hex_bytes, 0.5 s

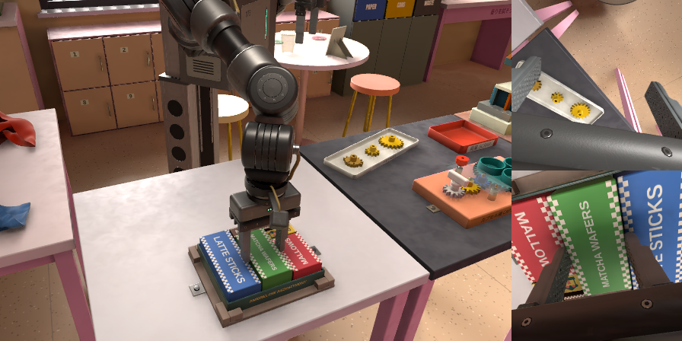R 27 507 550, 0 100 0, -91 0 -42, 58. L 151 285 1194, 0 100 0, 40 0 91, 110. Camera 575, 1 53 85, 100 -3 0

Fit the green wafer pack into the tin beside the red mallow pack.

803800785800800800571800800800800800800000
